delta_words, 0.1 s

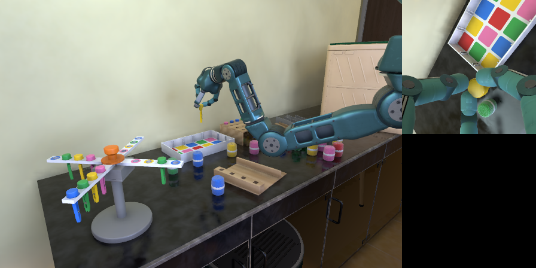R -12 212 1026, -37 77 52, 45 63 -63, 14, tips 0 -10 147, 15 9 151, -16 9 151. Base. Camera 475, -1 32 95, 100 4 0

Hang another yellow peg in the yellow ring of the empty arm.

R left 34 up 11 near 52 ccw 6 close 14t500500500i486492493m514492493 B500500500
